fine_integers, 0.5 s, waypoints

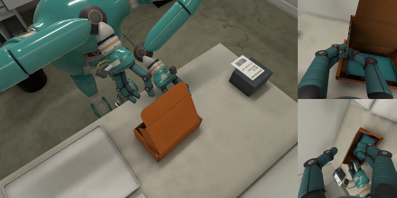R 535 -60 273, 71 4 -70, -62 -42 -66, 48, tips 0 -33 146, 12 32 147, -12 32 146. L 576 90 109, 89 6 -46, 11 -99 8, 0, tips 0 5 145, 12 -8 146, -12 -10 146. Base. Camera 814 -232 794, -42 29 -86, 64 77 -5
53492,-5977,27331,-21581,13520,-8781,4826,0,-3303,14586,1151,3230,14666,-1151,3237,14640,57611,8968,10897,26693,2086,16286,0,0,499,14480,1151,-792,14562,-1152,-991,14574,0,0,0

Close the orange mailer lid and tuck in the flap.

58333,1293,30270,-17074,16634,-7166,4865,0,-3324,14588,1151,3181,14627,-1152,3203,14634,57675,8993,10613,26790,2045,16147,0,0,-1617,13270,1151,1095,13585,-1151,943,13621,1,10,2
